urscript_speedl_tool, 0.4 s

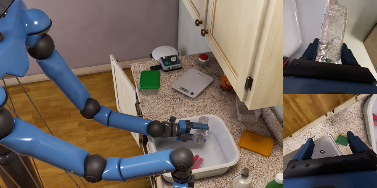R 92 1135 666, 0 100 0, 12 0 99, 94. L 231 1202 1021, 98 19 5, 19 -98 4, 61. Camera 1369, -3 68 73, 100 4 0

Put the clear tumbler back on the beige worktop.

speedl(in_tool([0.000, 0.000, 0.000, 0.00, 0.00, 0.00]), a=5) # right
rq_move(0) # right
speedl(in_tool([0.046, 0.050, -0.021, 0.03, 0.04, -1.08]), a=5) # left
rq_move(105) # left
